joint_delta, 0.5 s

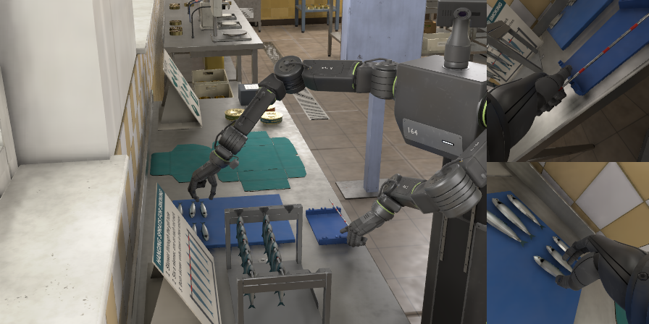R joints 91 68 -124 82 53 -35 71, 548 -499 59, 0 0 -100, 88 -47 0, 29, tips 13 18 104, 20 60 105, 5 60 105, -8 34 56, -17 33 50. L joints 73 10 -125 119 16 -74 105, 318 -59 1, 0 0 -100, -87 50 0, 0, tips 53 -81 67, 19 -42 60, 4 -42 63, -10 -40 59, -25 -38 52. Torso joints 827. Base. Camera 1448 952 890, -54 -75 -39, -80 59 -2

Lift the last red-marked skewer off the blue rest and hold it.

R500500500500500500500501t500500500i500499500m500500500r500500500l499500500 L502497505488507509494500t493497498i500500496m500500495r500500497l500500498 B500500500
